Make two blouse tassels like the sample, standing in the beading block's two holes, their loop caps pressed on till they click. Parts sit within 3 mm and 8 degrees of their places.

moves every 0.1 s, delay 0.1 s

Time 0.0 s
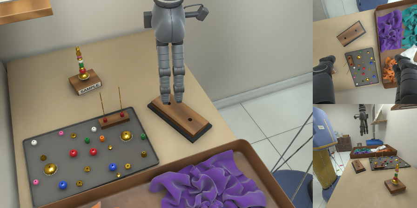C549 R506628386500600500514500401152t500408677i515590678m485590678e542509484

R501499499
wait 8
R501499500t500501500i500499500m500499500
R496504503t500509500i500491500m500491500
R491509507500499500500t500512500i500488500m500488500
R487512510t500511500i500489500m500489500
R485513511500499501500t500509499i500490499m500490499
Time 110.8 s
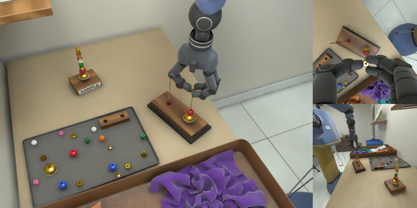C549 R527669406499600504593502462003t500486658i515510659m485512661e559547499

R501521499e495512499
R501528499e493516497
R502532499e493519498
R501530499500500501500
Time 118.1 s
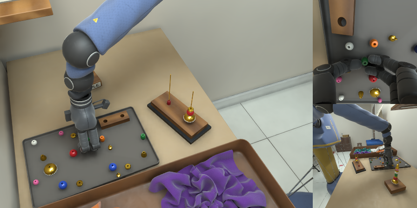C549 R443709386491599489547494412009t500481659i515517660m485509660e531579458

Rt500504498i500498499m500500499
R501493500t500504499
R501485500
R505478498t500501500i500497499
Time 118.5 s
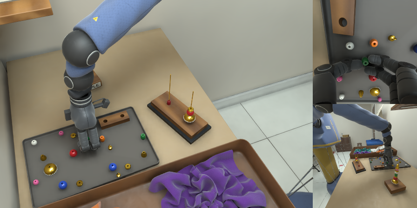C549 R443707387491599489547494412007t500484658i515517660m485509659e531577458

R511474495e502486503
R520473494e504482507
R530475492e506486512
R536476493500498499500
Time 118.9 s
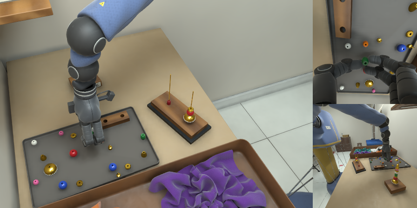C549 R452696384491599489547494412007t500483658i515516660m485509659e534569464

R539477495500494499500
R541477499500491499500
R542478502500490499500
R543479506500489499500e515486524
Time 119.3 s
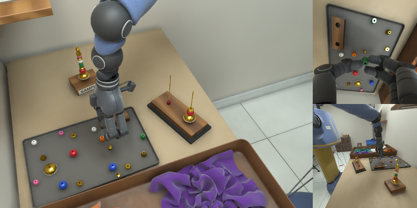C549 R467687384492599488555494417007t500483658i515516660m485509659e538565472

R545479510500489499500e517484525
R546480513501489499500
R546481514501489499500
R545481515500488499500
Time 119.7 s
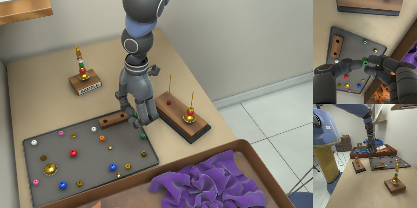C549 R487679389494599488568495427007t500483659i515516660m485509659e546557484

R545482515500488499500e523492529
R546481515500489499500e523491526
R546481515500489498500e524494527
R545482514500489498500e524496526
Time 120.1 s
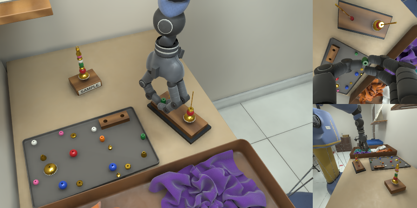C549 R509670397496599486581495442007t500483659i515516660m485509659e559552501

R543482514501489499500e524495525
R537484512501491499500e521497521
R528488509500493499500e516499514
R517493505500495499500
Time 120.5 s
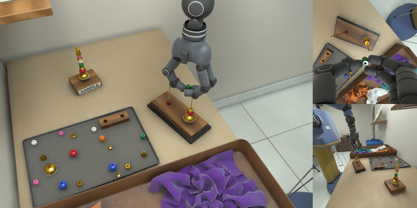C549 R525663403498599486588495453007t500483659i515516660m485509659e569550510

hold
R502499499
hold
hold
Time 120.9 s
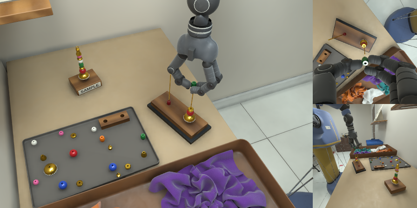C549 R527663403499599486589494455007t500483659i515516660m485509659e569550511

hold
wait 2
R502499498
hold
hold
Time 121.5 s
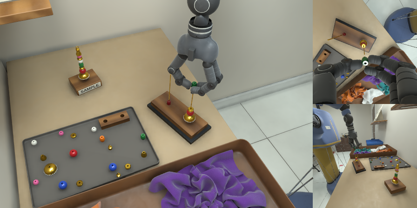C549 R527663403499599486589494455007t500483659i515516660m485509659e569550511

hold
R501502501500500499500
R502505501
R502506501499500499500
R501505500
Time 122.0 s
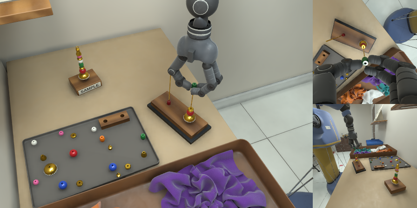C549 R527665404500599486589493455007t500483659i515516660m485509659e569551511

R501503500
R501502499
R501503499
R501504499
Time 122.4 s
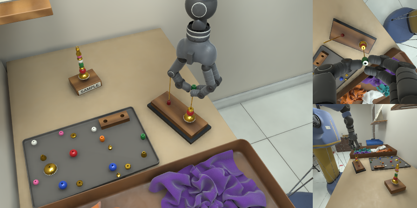C549 R527667404501599485589492455007t500483659i515516660m485509659e569553511

R501505499
R501506499
R501512499
R501519499
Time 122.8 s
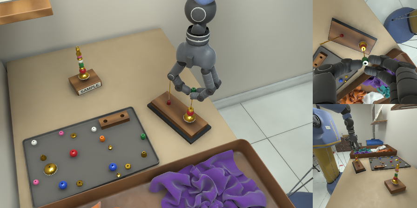C549 R527670404501599485589492455007t500483659i515516660m485509659e568554511

R501526499e495513498
R501529499e495513498
R502527500
R501521500
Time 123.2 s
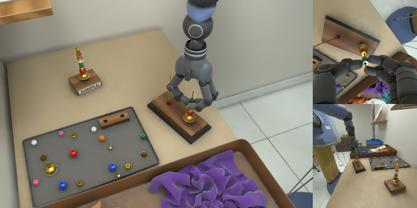C549 R527684404501599485589492455007t500483659i515516660m485509659e565561509

R501511500
R501502499
hold
hold
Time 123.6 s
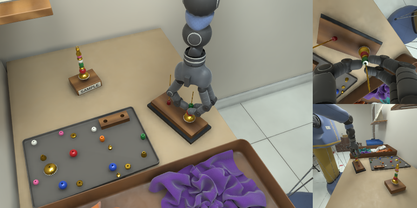C549 R527687404501599485589492455007t500483659i515516660m485509659e565563509

Ri500498499
Rt500501500i500499500
Rt500499500i500501500m500501500
Rt500498500i500502500m500503500
Rt500496500i500504500m500504500
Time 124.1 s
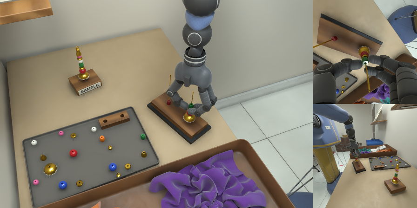C549 R527687404501599485589492455008t500483659i515517660m485510659e565563509

Rt500495500i500505500m500505500
Rm500509501
Ri500501500
hold
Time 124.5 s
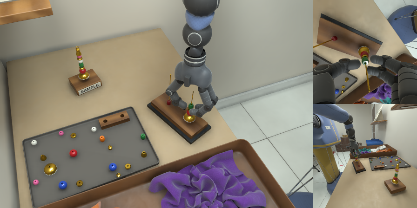C549 R527687404501599485589492455019t500478659i515522660m485517660e565563509

Rm500503500
R502497499
R502488499
R501477499
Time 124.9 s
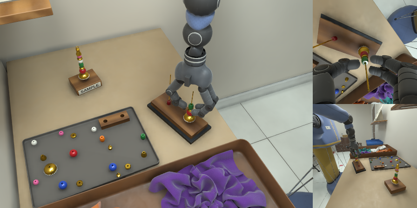C549 R527685404501599485589492455021t500477659i515521660m485521660e565562510

R501466499e507483502
R501459499
R498456498501503500500
R493460499502507499500
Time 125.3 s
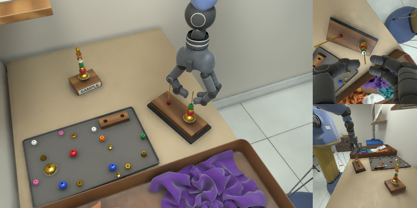C549 R527671404500599485589493454021t500477659i515521660m485521660e568556511

R478479497502511499500
R464502497502515499500e484498484
R459514497503518500500e480502481
R459518497503518500500e478506478
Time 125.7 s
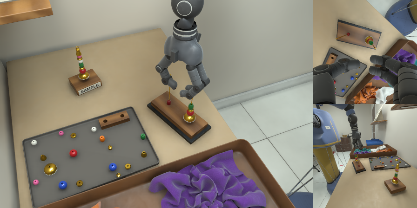C549 R513666403499599489575494435021t500477659i515521660m485521660e563551504

R460519497503518500500e478509478
R460518497503518500500e478510478
R460518497502518500500e478511476
R459519497502518500500
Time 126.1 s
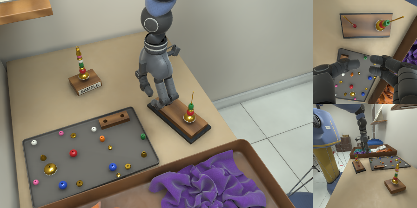C549 R496674402498600493558495418021t500477659i515521660m485521660e555553496

R459519497503518501500
R459519497503518500500
R459520498502518500500e479515471
R460521498502518500500e479516469
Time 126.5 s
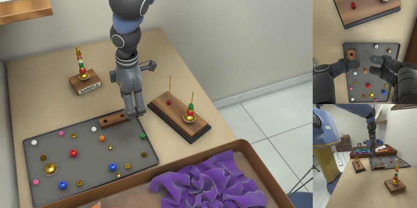C549 R478683401499600497533497406021t500477659i515521660m485521660e545559484

R461521498502518500500e479518467
R460521497502517500500
R461522497501511500500
R464521498501505501500
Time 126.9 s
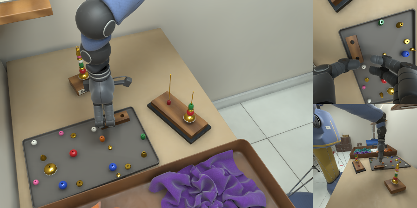C549 R460693400501600500507500400021t500477659i515521660m485521660e537565469

R471517499
R479512499
R489505499
R498501499500500501500
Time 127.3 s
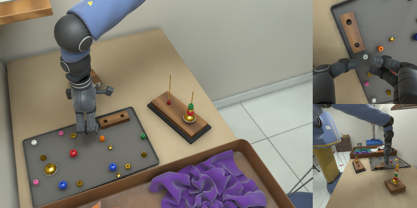C549 R448700400501600500505500400021t500477659i515521660m485521660e531572458

hold
hold
R501503498
R501509498
